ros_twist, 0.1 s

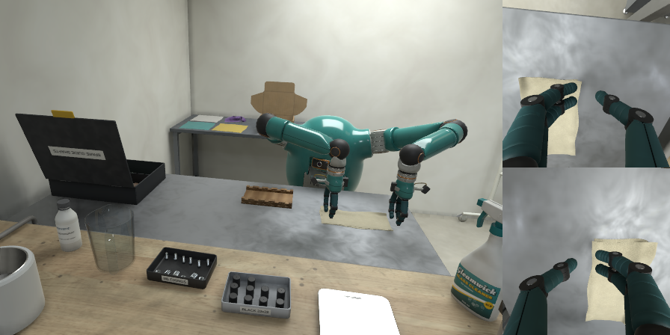R 537 0 65, 0 0 -100, -99 -11 0, 26, tips 0 -22 145, 12 21 147, -12 21 146. L 536 230 67, 0 -1 -100, 100 4 0, 26, tips 0 22 145, 12 -21 147, -12 -21 146. Base. Camera 1613 -125 621, -92 -15 -36, -17 98 3

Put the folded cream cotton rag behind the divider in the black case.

right_twist: {linear: {x: -0.080, y: 0.043, z: 0.075}, angular: {x: 0.00, y: 0.00, z: 0.65}}
right_gripper: {position: 0.026}
right_thumb: {thumb_x: 0.000, thumb_y: 0.000, thumb_z: 0.000}
right_index: {index_x: 0.000, index_y: 0.000, index_z: 0.000}
right_middle: {middle_x: 0.000, middle_y: 0.000, middle_z: 0.000}
left_twist: {linear: {x: -0.056, y: 0.045, z: 0.091}, angular: {x: -0.09, y: 0.00, z: 0.00}}
left_gripper: {position: 0.027}
left_thumb: {thumb_x: 0.000, thumb_y: 0.000, thumb_z: 0.000}
left_index: {index_x: 0.000, index_y: 0.000, index_z: 0.000}
left_middle: {middle_x: 0.000, middle_y: 0.000, middle_z: 0.000}
cmd_vel: {linear: {x: 0.000, y: 0.000}, angular: {z: 0.00}}
